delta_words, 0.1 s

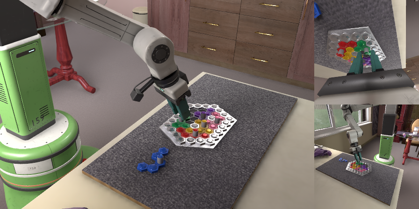R 68 468 741, 33 92 23, -56 0 83, 26. Base. Camera 524, 0 52 86, 100 0 0

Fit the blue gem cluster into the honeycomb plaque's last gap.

R left 5 up 18 near 14 tipnear 3 ccw 1 tipleft 4 B500500500
